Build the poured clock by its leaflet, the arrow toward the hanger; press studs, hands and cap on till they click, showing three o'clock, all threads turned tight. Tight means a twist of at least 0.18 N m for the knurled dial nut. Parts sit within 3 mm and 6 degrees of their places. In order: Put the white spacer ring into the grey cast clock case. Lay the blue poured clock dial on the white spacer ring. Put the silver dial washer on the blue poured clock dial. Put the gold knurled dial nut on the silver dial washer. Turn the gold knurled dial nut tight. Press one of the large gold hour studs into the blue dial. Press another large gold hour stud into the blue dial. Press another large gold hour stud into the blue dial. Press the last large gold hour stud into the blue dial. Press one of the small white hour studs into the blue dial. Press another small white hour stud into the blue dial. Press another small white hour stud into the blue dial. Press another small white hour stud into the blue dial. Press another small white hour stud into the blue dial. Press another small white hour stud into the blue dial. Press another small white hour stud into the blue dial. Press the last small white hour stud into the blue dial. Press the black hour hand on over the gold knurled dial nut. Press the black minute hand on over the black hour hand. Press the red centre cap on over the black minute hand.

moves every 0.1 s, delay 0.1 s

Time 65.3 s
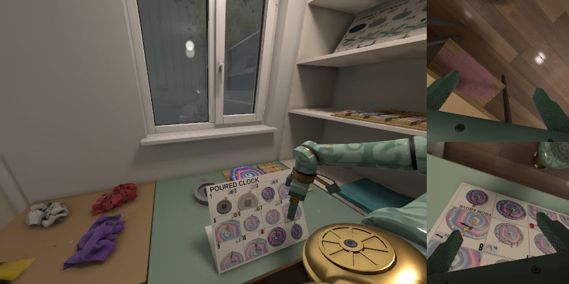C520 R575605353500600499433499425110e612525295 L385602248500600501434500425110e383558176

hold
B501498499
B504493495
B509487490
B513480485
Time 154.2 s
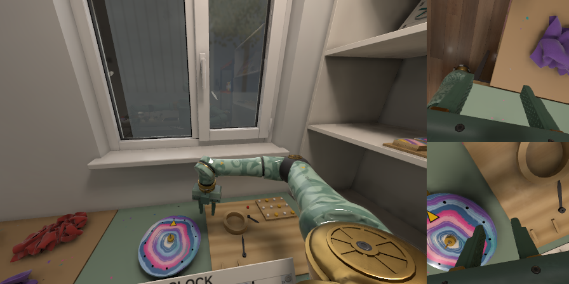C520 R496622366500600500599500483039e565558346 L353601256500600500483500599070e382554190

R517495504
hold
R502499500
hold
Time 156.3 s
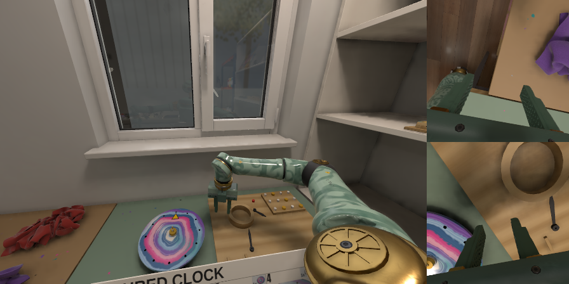C520 R511619364500600500599500483039e579559339 L358601252500600500483500599070e384557185

R547479511
R553475514
R556475514
R558478514
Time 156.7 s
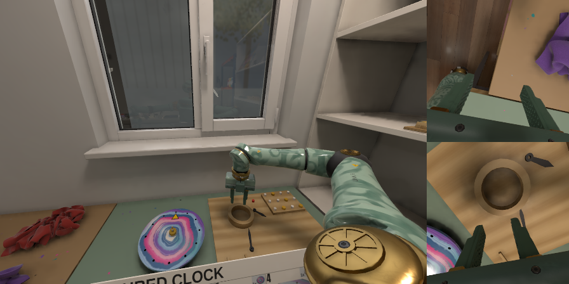C520 R532609370500600500599500483039e594543329 L358601252500600500483500599070e383557185

R559482514
R560489515
R561496515501500499497e514486480
R561506515
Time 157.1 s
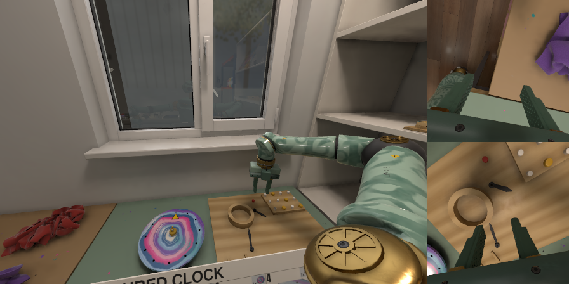C520 R557603376500600499599500483039e602534319 L358601252500600500483500599070e384557185

R561513514
R558521514
R556525513
R555528513
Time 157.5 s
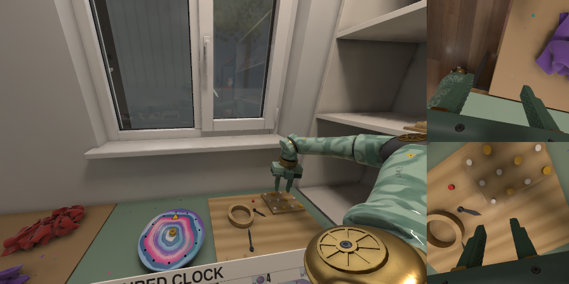C520 R579609381499600500599500483036e604533316 L358601252500600500483500599070e383557185

R554529513500501499497
R549531512
R540532510501500499500
R525530506
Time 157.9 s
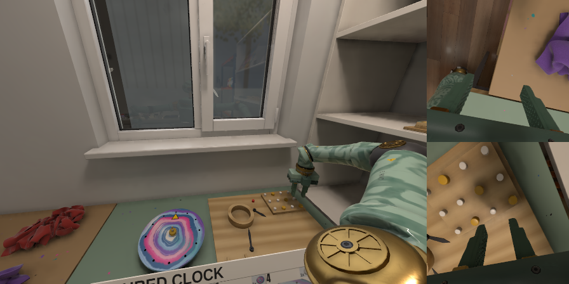C520 R604623387499600499598501483033e601541322 L358601252500600500483500599070e383557185

R512524503
R503514501500500499500 L500500499
hold
hold
